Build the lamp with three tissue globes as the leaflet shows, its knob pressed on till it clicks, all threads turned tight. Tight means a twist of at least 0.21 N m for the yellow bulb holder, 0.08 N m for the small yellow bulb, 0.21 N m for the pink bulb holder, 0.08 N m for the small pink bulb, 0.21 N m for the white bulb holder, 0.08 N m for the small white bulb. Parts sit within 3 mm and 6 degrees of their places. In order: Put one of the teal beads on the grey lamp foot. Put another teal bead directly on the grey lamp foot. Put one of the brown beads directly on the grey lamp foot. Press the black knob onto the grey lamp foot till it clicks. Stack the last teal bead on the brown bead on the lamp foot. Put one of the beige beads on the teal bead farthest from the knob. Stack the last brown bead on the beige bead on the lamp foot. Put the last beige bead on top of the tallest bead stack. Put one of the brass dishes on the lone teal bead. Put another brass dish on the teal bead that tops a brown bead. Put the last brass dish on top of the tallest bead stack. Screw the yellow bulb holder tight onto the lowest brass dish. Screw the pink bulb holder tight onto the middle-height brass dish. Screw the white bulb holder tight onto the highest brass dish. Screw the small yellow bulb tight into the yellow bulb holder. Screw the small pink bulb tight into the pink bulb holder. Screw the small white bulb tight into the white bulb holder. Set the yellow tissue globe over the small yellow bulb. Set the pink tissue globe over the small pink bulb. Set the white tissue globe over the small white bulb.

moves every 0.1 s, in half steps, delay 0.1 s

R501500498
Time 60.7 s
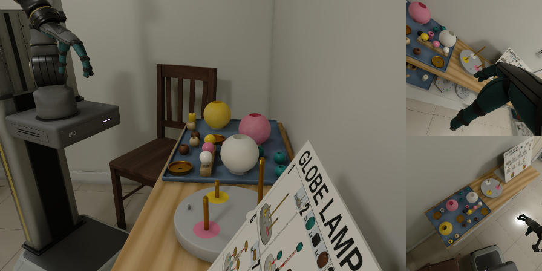C522 R420530432500600500588500453081t513490603i518589604m503590605e362476512

B502498502
B507493506
B515486511
B522479517
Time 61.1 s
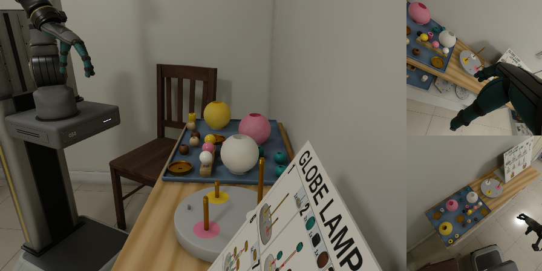C522 R421530430500600500589500454081t513490603i518589604m503590605e363476510

R503502495 B529473522
B535468527
B540463531
B545459535
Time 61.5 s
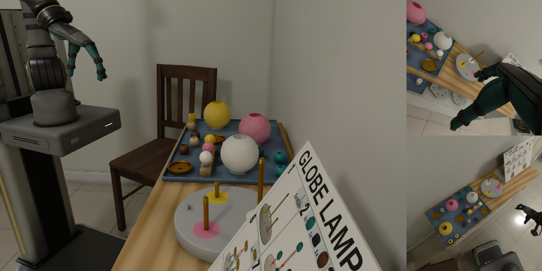C522 R433530418500600500592500460081t513490603i518589604m503590605e368476496

B549456538
B551454539
B551454540
B551454540
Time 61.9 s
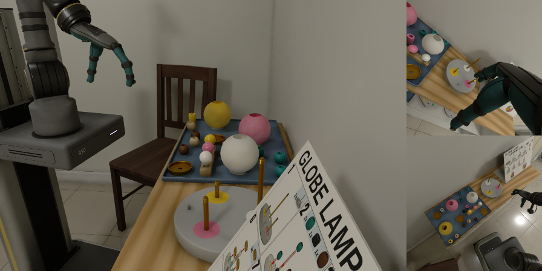C522 R453530401500600500596500471081t513490603i518589604m503590605e379476472

B550455539
B548456536
B544460534
B539464531
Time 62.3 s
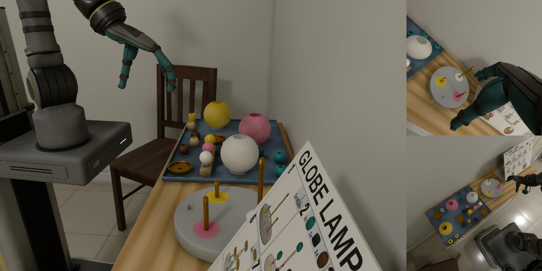C522 R475530387500600500598500482081t513490603i518589604m503590605e394476448

B534469526
B528474521
B521481516
B513488511
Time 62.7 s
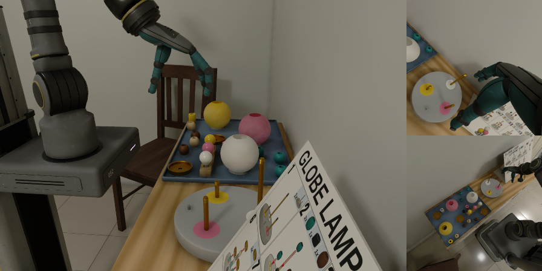C522 R491530378500600500599500489081t513490603i518589604m503590605e407476431

B505494505
hold
hold
hold
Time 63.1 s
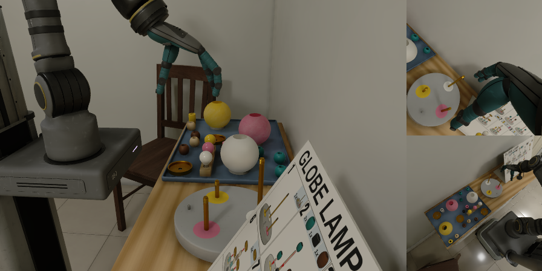C522 R492530378500600500600500490081t513490603i518589604m503590605e408476429

hold
hold
R518508520504494500500t500502501i500498501m500498500
R538520542508486499500t500507501i500493501m500492500
R559532567512478499500t500511501i500489501m500488500
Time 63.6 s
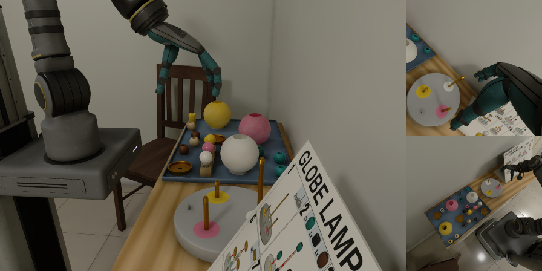C522 R494531380500600501600500492081t513491604i518588605m503588605e409476428

R572538582516472500500t500513500i500488500m500488500
R577542591518468502500t500512500i500489500m500488500
R579544591520464502500t500504500i500498500m500498500
R579548591520462502500t501518499i500488500m500492500
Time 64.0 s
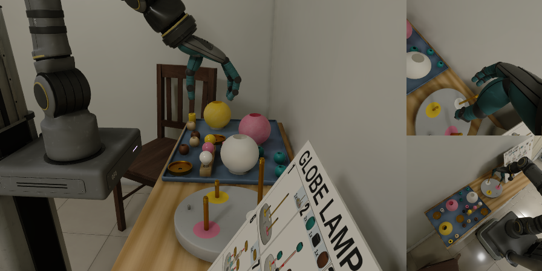C522 R504537392499600509600501507058t513504604i518574605m503575605e414475424

R577548591522462502500t500503500i500496500m500496500
R577550591522462504500t500513498i500493499m500495499
R575552591521460506500t499495500i500502500m500499500
R575554589521460506500
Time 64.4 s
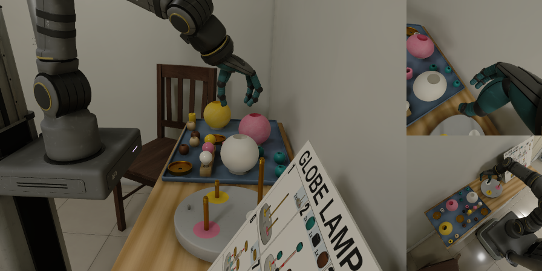C522 R519546411491597522594501533039t513516604i518566605m503569605e432478415

R573556588521462508500i500503500
R573560588521462508500t500497500
R571566590519464510500
R567570588517466510500
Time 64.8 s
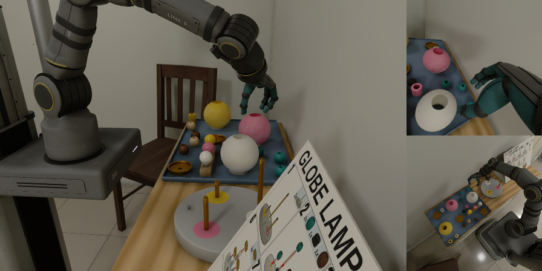C522 R532557428479593530584501555047t512510604i518569605m503569605e452489409

R562572581515470510500
R549566568511476507500
R537558552508482505500
R522548537504488502500
